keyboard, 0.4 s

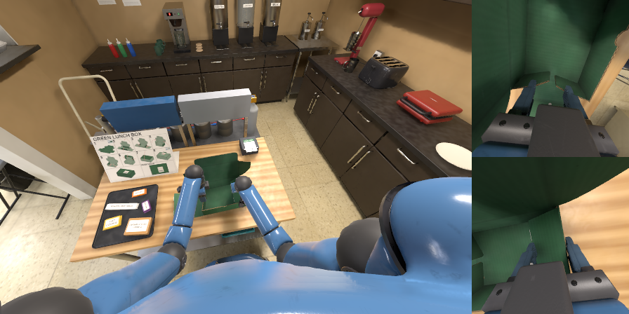R 14 831 414, -8 93 37, 98 0 21, 59. L -184 810 365, 0 100 0, 21 0 -98, 56. Base. Camera 897, 0 79 61, 100 0 0

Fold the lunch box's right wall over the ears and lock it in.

R> d12 f22 w3 l3 x11 B 0 0 0.1
